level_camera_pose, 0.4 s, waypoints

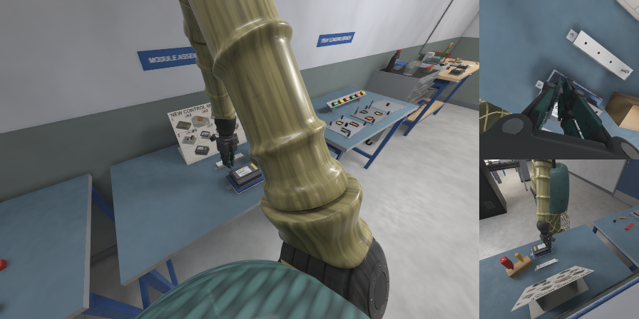R -57 549 586, 0 100 1, 66 0 75, 8. Base. Head -43 42. Camera 1514, 0 67 74, 100 0 0
R486637396500600501566500575008 B500500500 E500500

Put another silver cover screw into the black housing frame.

R486638396500600501566500575000 E501500
